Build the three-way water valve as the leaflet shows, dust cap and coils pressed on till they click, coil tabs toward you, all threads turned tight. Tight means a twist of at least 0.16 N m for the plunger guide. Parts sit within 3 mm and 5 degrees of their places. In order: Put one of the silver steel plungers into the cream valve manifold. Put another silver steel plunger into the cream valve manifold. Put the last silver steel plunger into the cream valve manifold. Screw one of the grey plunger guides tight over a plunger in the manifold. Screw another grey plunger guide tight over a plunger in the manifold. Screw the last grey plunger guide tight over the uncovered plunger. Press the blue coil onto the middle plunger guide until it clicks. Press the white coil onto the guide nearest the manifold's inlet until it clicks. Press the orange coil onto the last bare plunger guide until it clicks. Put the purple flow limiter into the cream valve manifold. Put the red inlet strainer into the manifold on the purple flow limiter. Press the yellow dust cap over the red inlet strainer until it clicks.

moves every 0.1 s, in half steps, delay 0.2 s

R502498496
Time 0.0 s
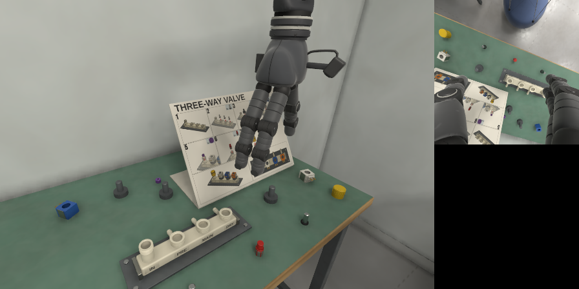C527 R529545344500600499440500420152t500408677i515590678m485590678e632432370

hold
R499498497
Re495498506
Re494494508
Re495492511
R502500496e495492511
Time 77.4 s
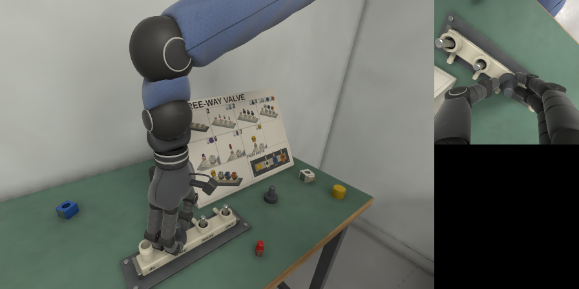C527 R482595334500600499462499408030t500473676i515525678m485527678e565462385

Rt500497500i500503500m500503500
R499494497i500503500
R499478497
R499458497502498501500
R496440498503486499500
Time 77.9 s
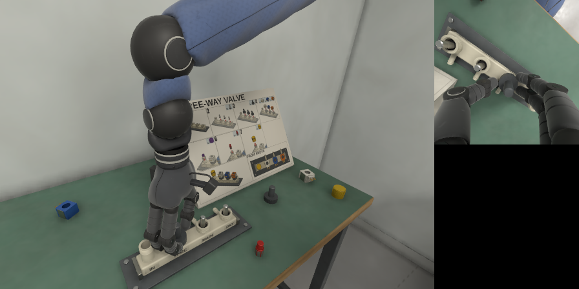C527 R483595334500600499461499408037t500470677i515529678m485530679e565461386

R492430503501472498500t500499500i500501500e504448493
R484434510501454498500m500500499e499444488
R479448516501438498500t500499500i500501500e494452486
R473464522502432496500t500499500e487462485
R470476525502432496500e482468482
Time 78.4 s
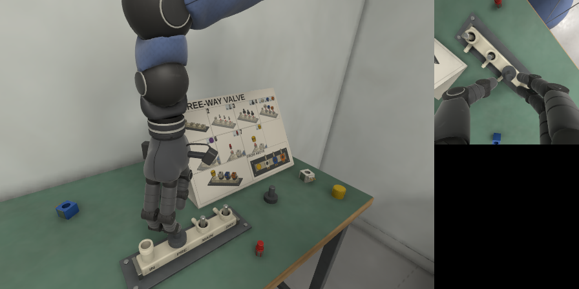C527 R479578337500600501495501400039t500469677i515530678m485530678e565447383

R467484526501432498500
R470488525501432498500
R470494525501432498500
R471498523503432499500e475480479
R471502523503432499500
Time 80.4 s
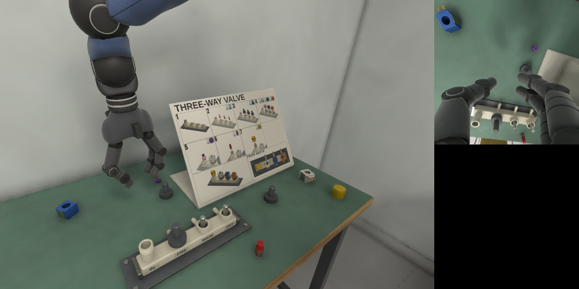C527 R455582370503600506552493585040t500468677i515530678m485530678e549444372

R536510527501434494500
R537514525501438494500
R529516519500450496500
R521518512499464497500
R512516508499480497500
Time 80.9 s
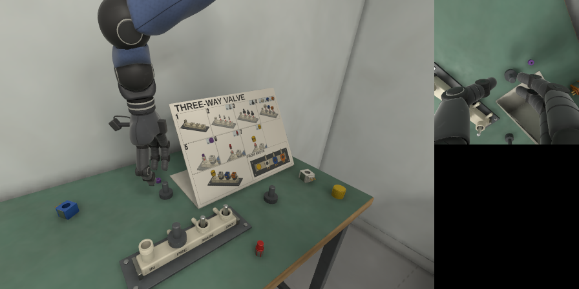C527 R463586377504600508500492600040t500468677i515530678m485530678e553441374

R504514502501490498500
R501508498
R502502496500500500500
hold
hold
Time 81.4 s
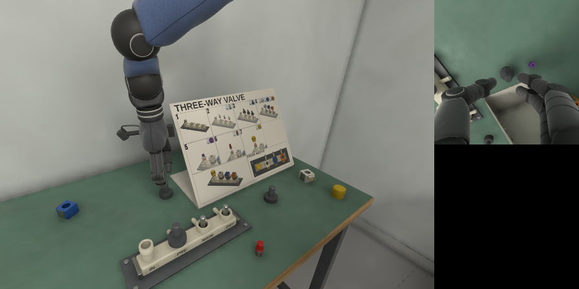C527 R465590379504600508485492599040t500468677i515530678m485530678e553442374

hold
R501510498t500504500i500496500m500496500
R503526499t500505500i500495500
R503532499t500505500i500495500m500496500
R502528496t500505500i500495500m500496500
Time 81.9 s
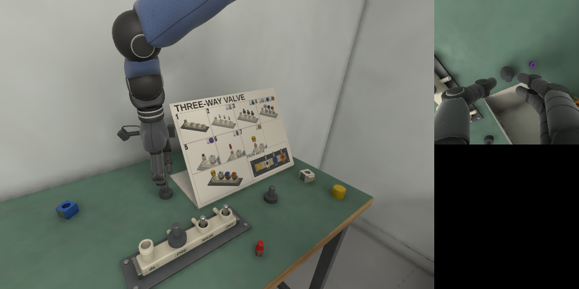C527 R466592379504600508485492599036t500470677i515529678m485529678e553444375

R500516496t500505500i500495500m500496500
R499504497t500505500i500495500m500496500
Rt500505500i500495500m500496500
R502498496t500505500i500495500m500496500
Rt500505500i500495500m500496500
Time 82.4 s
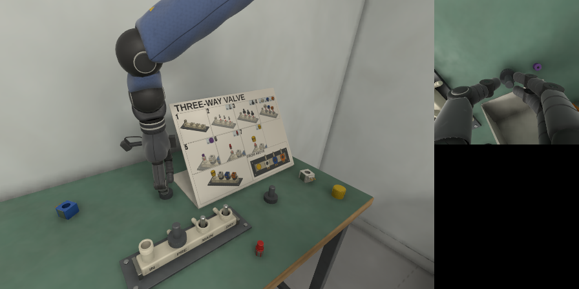C527 R466597379504600508485492599020t500479677i515520678m485522678e552447375

Rt500505500i500495500m500496500
Rt500505500i500495500m500496500
Rt500505500i500495500m500496500
Rt500505500i500494500m500496500
Rt500501500i500499500m500499500
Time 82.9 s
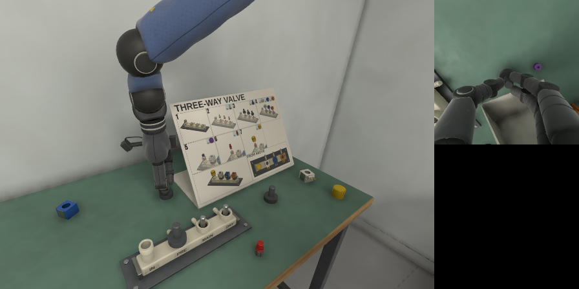C527 R466598379504600508485492599007t500486677i515514678m485517678e552447375

Rt500505498i500496498m500497499
Rt500509495i500493496m500493497
Rt500512494i500491495m500491496
hold
Ri500491497m500491497
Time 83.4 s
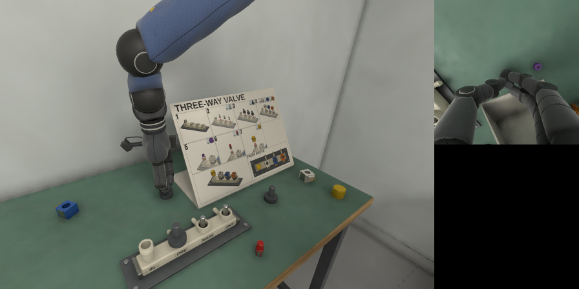C527 R466598379504600508485492599004t500488676i515512678m485516678e552447375

hold
R499494497
R500480496
R501464489500498500500
R503454468500494500500
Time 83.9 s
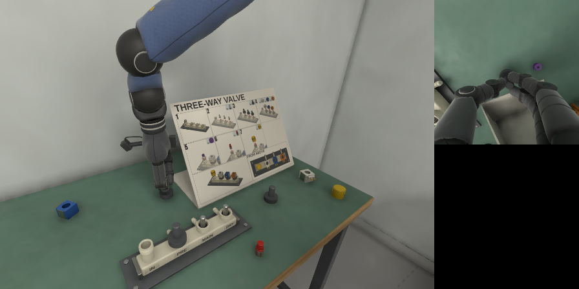C527 R466596379504600508485492599003t500488676i515512678m485515678e552446375

R505452445500492500500
R514458427500488500500
R525462418500486500500
R541468422501484498500
R554468431499484497500
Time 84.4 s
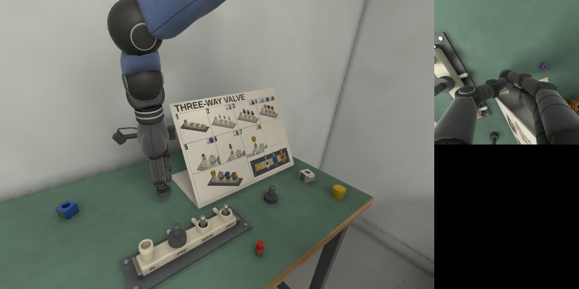C527 R470584362502600509475492596003t500488676i515512678m485515678e555436374

R564470438498484499500e532466507
R570470443498484499500
R573474447499486497500
R570480450499488497500
R555490460498490499500
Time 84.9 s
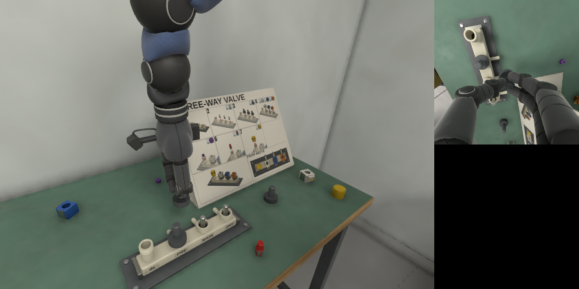C527 R487577348502600509462492592003t500488676i515512678m485515678e564426375

R539500470498494499500
R522508482
R509512491
R503508495
R502502496
